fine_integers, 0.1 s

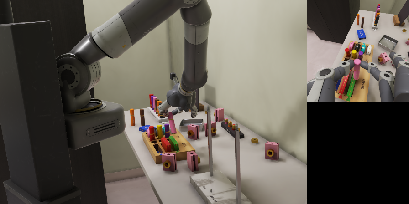R 547 125 171, 22 71 -67, 95 -31 -1, 14, tips 0 -21 175, 30 95 176, 0 16 178, -30 95 176. Base. Camera -485 -940 593, 64 73 -24, 73 -67 -8
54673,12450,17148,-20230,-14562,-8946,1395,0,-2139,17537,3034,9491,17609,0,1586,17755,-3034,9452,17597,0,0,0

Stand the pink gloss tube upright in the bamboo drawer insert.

54180,14154,18248,-19799,-13251,-10470,0,0,-1171,17158,3034,9537,17609,0,112,17160,-3034,9446,17597,-3,0,1
